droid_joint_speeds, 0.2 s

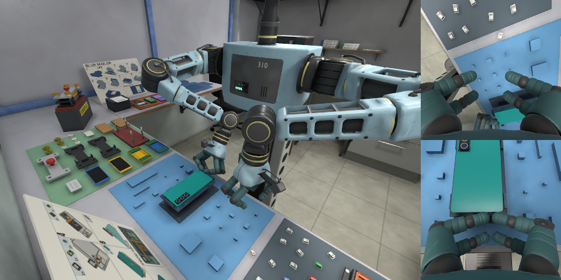R joints 88 9 -125 128 -143 87 42, 340 -23 29, 59 -1 -81, -1 -100 1, 2, tips 19 -9 108, 19 9 108, -19 10 109, -19 -10 109. L joints 99 56 -108 121 -92 78 45, 398 193 111, 0 0 -100, 94 -34 0, 40, tips 19 28 112, 19 -28 112, -19 -28 112, -19 28 112. Torso joints 711. Base. Camera 725 354 506, -64 -57 -52, -67 74 0

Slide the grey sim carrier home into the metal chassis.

[-0.03, -0.05, 0.02, 0.10, 0.01, 0.13, 0.09, 0.92, 0.000, -0.016, 0.006, 0.000, 0.014, 0.003, 0.000, 0.009, 0.002, 0.000, -0.009, 0.000, 0.01, 0.01, 0.00, 0.03, -0.01, 0.00, 0.01, 0.64, 0.000, 0.000, 0.000, 0.000, 0.000, 0.000, 0.000, 0.000, 0.000, 0.000, 0.000, 0.000, 0.000, 0.000, 0.000, 0.00]
